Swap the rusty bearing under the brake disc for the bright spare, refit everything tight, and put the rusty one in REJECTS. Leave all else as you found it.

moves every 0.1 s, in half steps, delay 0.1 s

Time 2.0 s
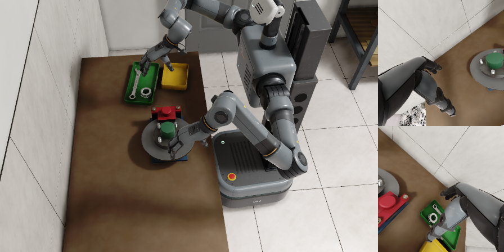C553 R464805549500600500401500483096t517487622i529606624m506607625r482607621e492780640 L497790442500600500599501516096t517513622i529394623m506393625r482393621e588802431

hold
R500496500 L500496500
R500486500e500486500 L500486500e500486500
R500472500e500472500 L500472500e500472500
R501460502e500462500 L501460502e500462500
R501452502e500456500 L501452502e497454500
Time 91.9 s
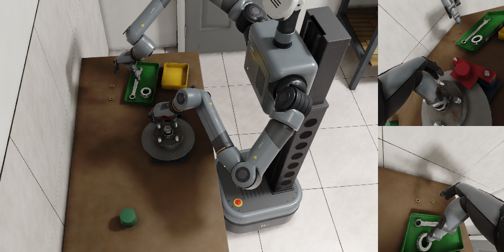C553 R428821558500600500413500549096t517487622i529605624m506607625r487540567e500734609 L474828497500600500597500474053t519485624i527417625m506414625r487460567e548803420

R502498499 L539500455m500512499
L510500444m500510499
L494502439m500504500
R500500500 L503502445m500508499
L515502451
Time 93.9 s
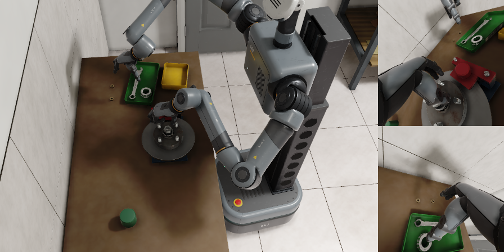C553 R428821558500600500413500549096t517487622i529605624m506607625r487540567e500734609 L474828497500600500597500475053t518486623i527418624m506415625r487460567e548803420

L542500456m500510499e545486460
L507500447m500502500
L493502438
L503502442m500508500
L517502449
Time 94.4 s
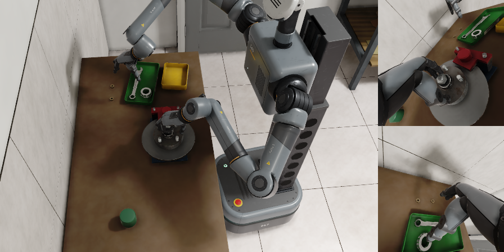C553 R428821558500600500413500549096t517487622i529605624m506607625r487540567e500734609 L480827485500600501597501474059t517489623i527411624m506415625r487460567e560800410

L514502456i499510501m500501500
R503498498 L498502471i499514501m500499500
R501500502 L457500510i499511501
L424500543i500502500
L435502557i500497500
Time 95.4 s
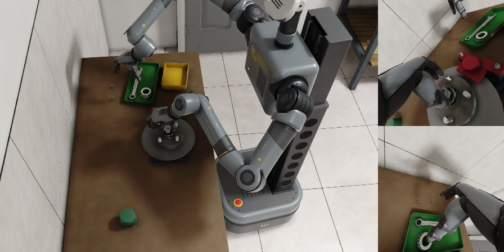C553 R429820557500600500413500549096t517487622i529605624m506607625r487540567e500734609 L470828492500600500597500474062t515496623i527417625m506417625r487460567e550801417

L484500532t503490501
L505500524t501489501
L551498504t500495500
L585496483t499501500e552504463
L570496467t498503500
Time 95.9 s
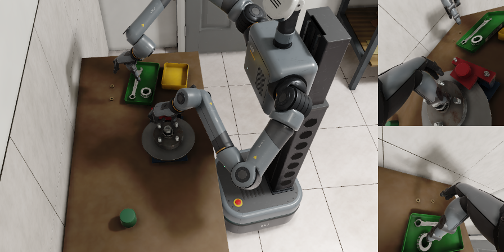C553 R428821558500600500413500549096t517487622i529605624m506607625r487540567e500734609 L474827497500600500597500475053t519486624i527417625m506416625r487460567e548803420

L537500456
L507502447
L493502438
L503502442m500507500
L518502451
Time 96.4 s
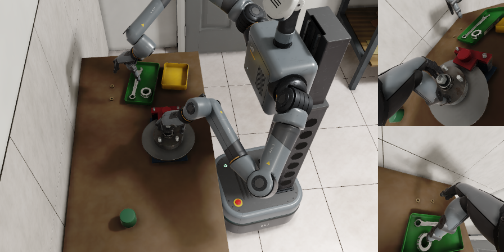C553 R428821558500600500413500549096t517487622i529605624m506607625r487540567e500734609 L480827485500600501597501474059t517489624i527411625m506415625r487460567e560801410

R504498495 L518502471i499510500
R503498498 Li499514500m500500499
Li499514500m500499500
Li499511500m500499500
hold
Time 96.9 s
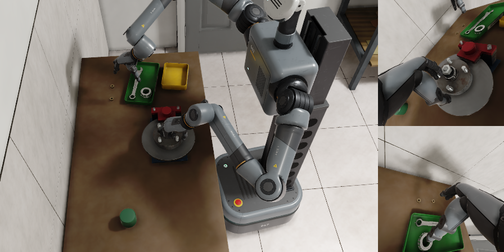C553 R428821557500600500413500549096t517487622i529605624m506607625r487540567e500734609 L483827479500600500597500476055t517489624i527418624m506417625r487460567e566799406

R502498503 L502500506
Li500502500
R500500503 L502500503i500499500
L497500492i500498500
L486500485i500497500
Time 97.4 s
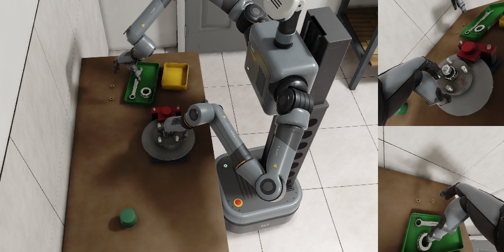C553 R428821558500600500413500549096t517487622i529605624m506607625r487540567e500734609 L483827479500600500597500475053t517489624i526422624m506417625r487460567e566798406

R500500497 L456500508i500497501
R500500497 L429500539i500496501
L437502556i500497500
L465502552
L491498544
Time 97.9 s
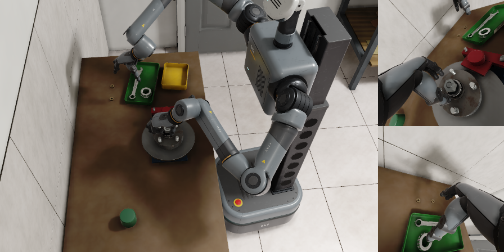C553 R428821558500600500413500549096t517487622i529605624m506607625r487540567e500734609 L470828486501600500597499474056t517489624i527418625m506417625r487460567e554800413

L501496537
L491498534t503494500
L478498534t504492500
L484500532t503489500
L505500526t501488499e489498509
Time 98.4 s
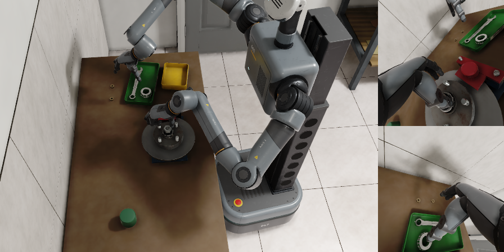C553 R429820557500600500413500549096t517487622i529605624m506607625r487540567e500734609 L468827496500600500597500475061t518495624i527417625m506417625r487460567e547802419

L551498504
L587496482t499501500
L572496465
L536498458t499504501
L505502448t499502500
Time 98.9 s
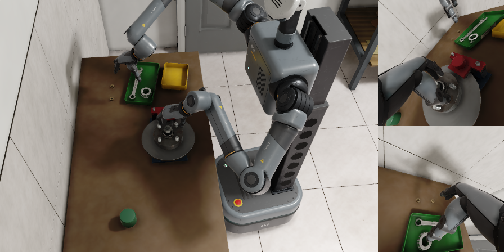C553 R429820557500600500413500549096t517487622i529605624m506607625r487540567e500734609 L481827493499600500597501475055t518488623i527417625m506416625r487460567e554803415

L491504436
L505504441m500507499
L517500449
L514502459i499510500m500501500
R502498499 L497502472i499514500
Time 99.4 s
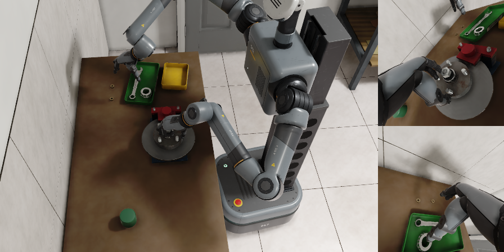C553 R428821557500600500413500549096t517487622i529605624m506607625r487540567e500734609 L482827480500600500597501475059t517489623i528409624m506418624r487460567e564798407

R501498502 L457500510i499511500m500499500
L426500542i500502500
L437502556i500498500
L466500554i500496500
L490498546
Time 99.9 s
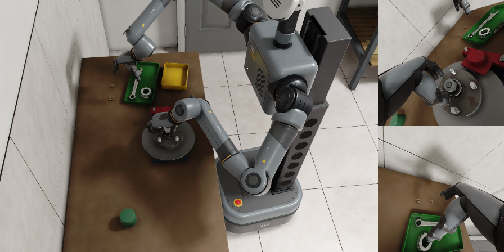C553 R428821558500600500413500549096t517487622i529605624m506607625r487540567e500734609 L470828486501600500597499475055t517489623i527419624m506417624r487460567e554800412

L501496537
L491498534t504493501
L478498534t504491501
L484498532t503489500
L505500524t501488500e489500509
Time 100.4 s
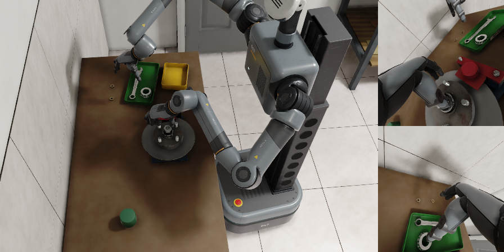C553 R429820558500600500413500549096t517487622i529605624m506607625r487540567e500734609 L468827496500600500597500475061t518494624i527417624m506417624r487460567e547802419

L551500504t500494500e522502483
L585496483t499501500
L573496467t498503500
L537498456t499504500
L504500446t499502500
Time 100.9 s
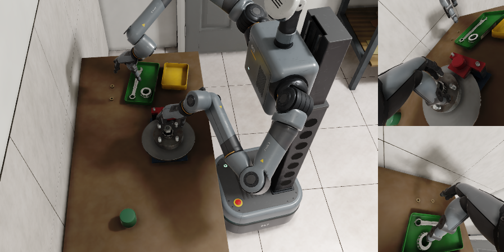C553 R429820558500600500413500549096t517487622i529605624m506607625r487540567e500734609 L481827494499600500597501475054t518487623i527417624m506417624r487460567e554802415

L490504437m500504500
L503504442m500507500
L518502451
L514502462i499510501m500501500
L499500478i499511501
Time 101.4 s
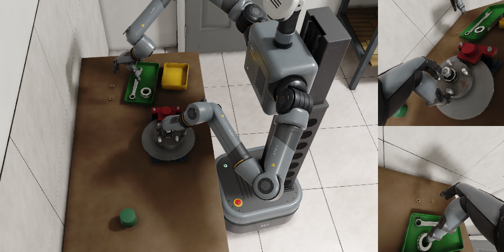C553 R428821557500600500413500549096t517487622i529605624m506607625r487540567e500734609 L481827480500600500597500475060t517489623i528409624m506418625r487460567e564798407

L463500518m500499500
L437500556i500500499
L443502564i500498500
R500502503 L465500552
R503498500 L485498537
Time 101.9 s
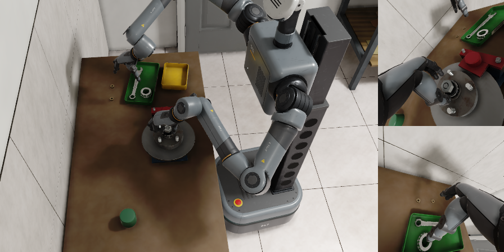C553 R428821558500600500413500549096t517487622i529605624m506607625r487540567e500734609 L471827488501600500597499475055t517489623i527418624m506417625r487460567e554800413

L493498530
L487498525
L483500523t500495500
L490500523t499494500
L509500521t499495500
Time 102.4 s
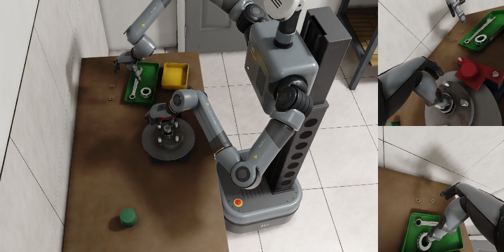C553 R429821558500600500413500549096t517487622i529605624m506607625r487540567e500734609 L468827496500600500597500475057t517490623i527417625m506417625r487460567e547801419

L551498504t500499500e521502484
L585496483t500501500
R502498499 L569498465
L532498456
L503500448t500501500
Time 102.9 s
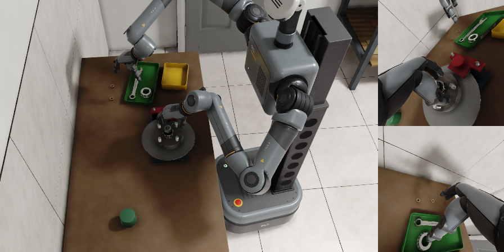C553 R429820557500600500413500549096t517487622i529605624m506607625r487540567e500734609 L482826493499600500597501475055t517489623i527417625m506417625r487460567e554802415

L491502439
L505502444m500507499
L518502451
L514502462i499510500m500501500
L500500480i499512500
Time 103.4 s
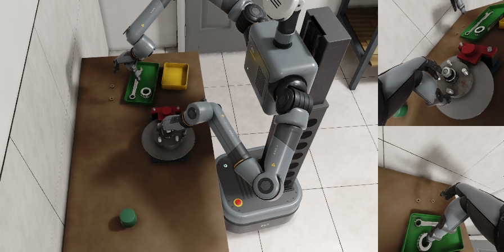C553 R428821557500600500413500549096t517487622i529605624m506607625r487540567e500734609 L482827479500600500597500475058t517489623i527411625m506418624r487460567e564798407

L474500525
L457500566i500499500
L467500556
L490500523
hold
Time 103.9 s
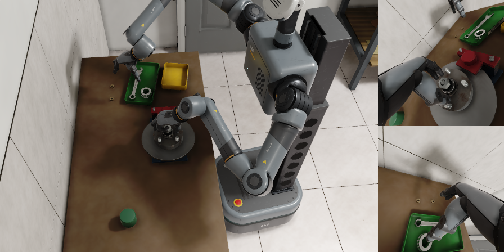C553 R428821558500600500413500549096t517487622i529605624m506607625r487540567e500734609 L476827487500600500597500475055t517489623i527418625m506417624r487460567e556800412

hold
hold
hold
L497500502
L498500501
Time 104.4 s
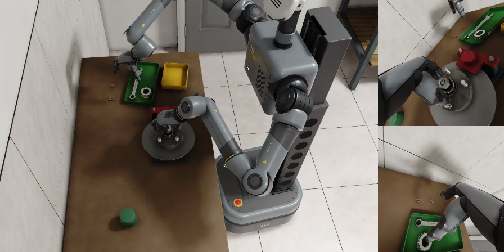C553 R428821558500600500413500549096t517487622i529605624m506607625r487540567e500734609 L476827487500600500597500475056t517489623i527417625m506417624r487460567e556800412

hold
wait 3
L500500500
hold
hold
hold
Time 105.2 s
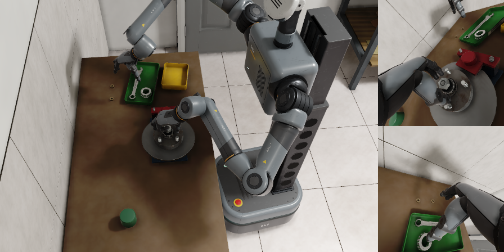C553 R429820558500600500413500549096t517487622i529605624m506607625r487540567e500734609 L476827487500600500597500475056t517489623i527417625m506417624r487460567e556800412

hold
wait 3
L496498505500530500500t500495500i500505500m500504500
L496498511500558500500m500505500
L498498507500570500500t500495500i500505500m500505500
L498500501501566502500t500496500i500505500m500505500
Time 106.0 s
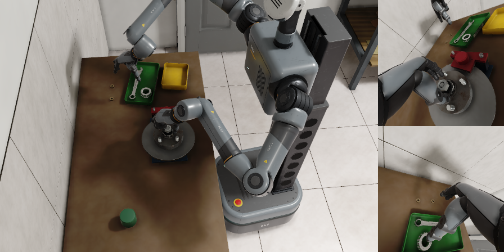C553 R429820557500600500413500549096t517487622i529605624m506607625r487540567e500734609 L475827489500600500586500449048t517486623i526421625m506421625r487460567e555797410

L497500500501540502500t500496500i500505500m500505500
L499498498502514499500t500496500i500505500m500505500
Lt500496500i500505500m500505500
Lt500496500i500505500m500505500
L500500500t500496500i500505500m500505500
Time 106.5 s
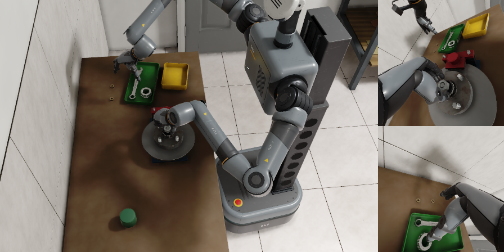C553 R429820558500600500413500549096t517487622i529605624m506607625r487540567e500734609 L475827489500600500570500429035t517480624i526429625m506428625r487460567e554793408

Lt500496500i500505500m500505500
L498502501t500496500i500505500m500505500
Lt500496500i500505500m500505500
Lt500501500i500505500m500505500
Li500501500m500505500
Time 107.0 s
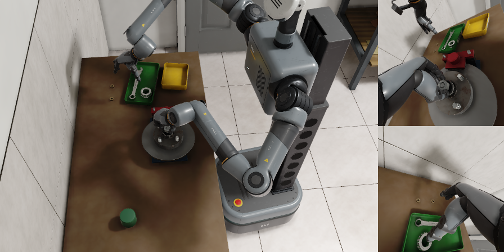C553 R429820557500600500413500549096t517487622i529605624m506607625r487540567e500734609 L475827489500600500571500429024t517476624i525435625m506436625r487460567e554793408

Lt500498500i500501500m500501500
L500500500t501485497i500506498m500504498r500500499
Lt502473492i499512496m500509495r500500497
hold
Li499513496m500509496r500500497
Lt503476493r500500497
Lt504473491i499515495m500511496r500500497
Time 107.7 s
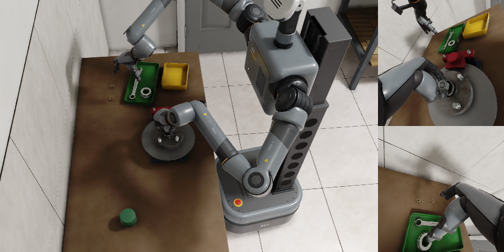C553 R429820557500600500413500549096t517487622i529605624m506607625r487540567e500734609 L475827489500600500571500429020t516474623i525437625m506439624r487460564e554793408

Lt504470489i499516494m500512495r500500497
Lt505468488i499517494m500513494r500500497
hold
Lt505468488r500499497
hold
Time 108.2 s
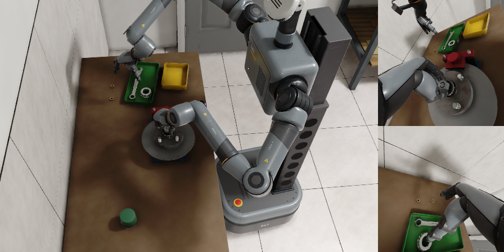C553 R429820557500600500413500549096t517487622i529605624m506607625r487540567e500734609 L475827489500600500571500429019t516474623i525437625m506440624r487460559e554793408

hold
L500498503498470501500r500499499
L500498503498446501500
L500496503500454500500
L498494501500474500500
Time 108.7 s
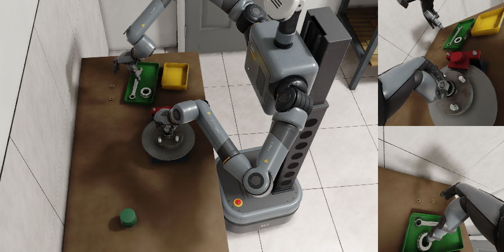C553 R429820557500600500413500549096t517487622i529605624m506607625r487540567e500734609 L475827489500600500583500444019t514474623i525437625m506440624r487458557e555795409

L498490501t510468488r500499500
L498484501
hold
hold
hold
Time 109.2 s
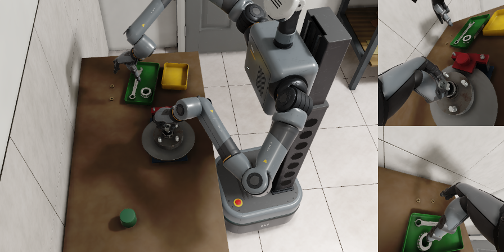C553 R429820557500600500413500549096t517487622i529605624m506607625r487540567e500734609 L475825489500600500589500454018t516474623i525437625m506441624r486457557e554796410

hold
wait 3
Lt507468488i498518493m500510495
hold
hold
hold
